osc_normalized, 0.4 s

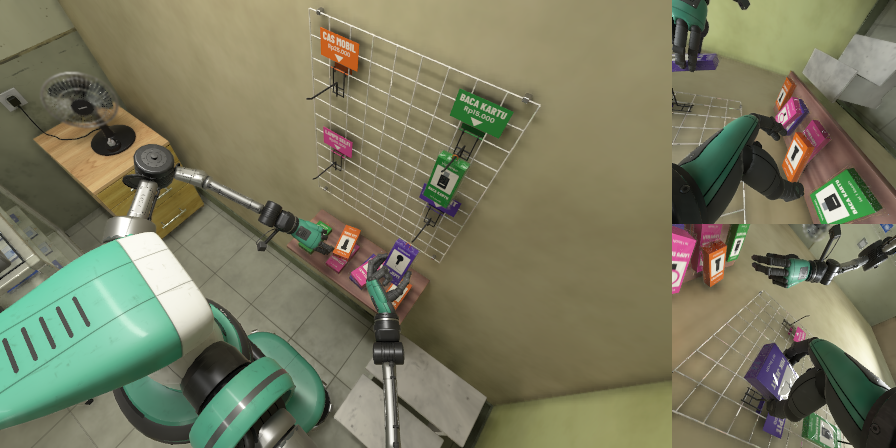R 487 -224 316, 100 6 7, -6 100 1, 59, tips 16 11 124, 24 85 126, 6 84 125, -10 42 56, -22 41 51. L 474 53 134, 50 2 -87, -6 100 -1, 77, tips 15 -1 124, 23 -93 125, 6 -93 125, -10 -40 66, -21 -39 59. Base. Camera 101 -342 1131, 40 34 -85, 66 -75 1

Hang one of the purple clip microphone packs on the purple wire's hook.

[0.000, 0.000, 0.000, 0.000, 0.000, 0.000, 0.08, 0.000, 0.000, 0.000, 0.000, 0.000, 0.000, 0.000, 0.000, 0.000, 0.000, 0.000, 0.000, 0.000, 0.000, 0.000, 0.067, 0.310, -0.349, -0.008, 0.100, 0.010, -0.60, 0.000, 0.000, 0.000, 0.000, 0.000, 0.000, 0.000, 0.000, 0.000, 0.000, 0.000, 0.000, 0.000, 0.000, 0.000, 0.000, 0.000, 0.000]
